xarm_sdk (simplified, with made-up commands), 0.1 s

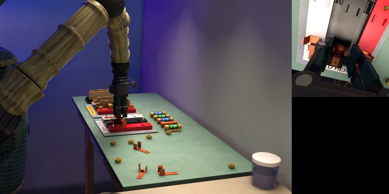R 654 244 69, 1 -1 -100, -12 -99 1, 40. Base. Camera -19 -1398 621, 42 87 -26, 90 -43 3
arm.set_servo_cartesian([653.9, 244.2, 69.5, 179.7, -0.4, -6.8])
arm.set_gripper_position(305)
base.move(0.0, 0.0, 0.0)

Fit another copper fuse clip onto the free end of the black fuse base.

arm.set_servo_cartesian([647.6, 216.8, 92.5, 179.7, -0.4, -4.1])
arm.set_gripper_position(358)
base.move(0.1, 0.0, 0.0)
